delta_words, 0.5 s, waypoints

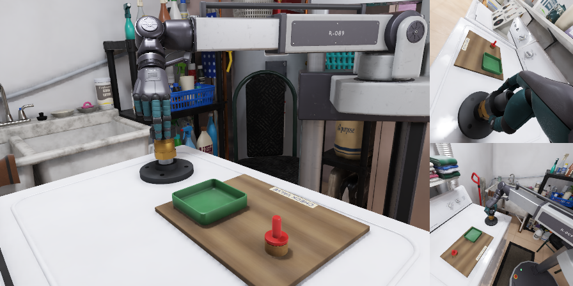R -124 180 685, -2 100 0, 17 0 -99, 52, tips 15 13 122, 24 80 123, 5 80 123, -8 28 65, -16 31 57. Camera 287, -1 30 95, 100 4 0

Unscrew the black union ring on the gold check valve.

R up 1 away 1 ccw 7 tipright 1 close 14t500502500i500499500m500499500r500500499l500500501
